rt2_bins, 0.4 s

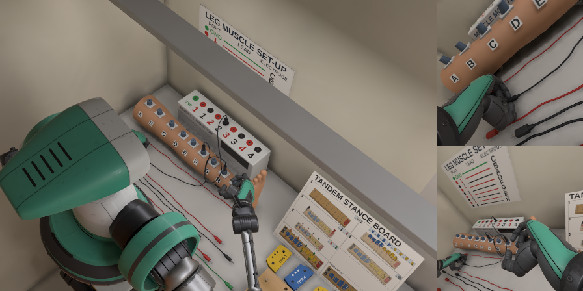R 380 -77 1088, 0 82 -57, 100 0 0, 12, tips 18 28 106, 17 66 108, 6 43 74, -10 40 66, -22 39 59. L 352 358 817, 1 1 -100, -100 -2 -1, 2, tips 17 -33 107, 18 -58 108, 6 -43 75, -10 -40 66, -22 -39 60. Base. Camera -256 -584 2420, 44 38 -81, 71 -70 6

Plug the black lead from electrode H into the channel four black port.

0 130 129 130 128 127 128 223 128 128 128 128 128 128 128 128 128 128 128 128 128 128 128 128 128 133 127 129 128 255 129 125 126 129 130 126 128 128 125 128 128 125 129 128 126 128 128 128
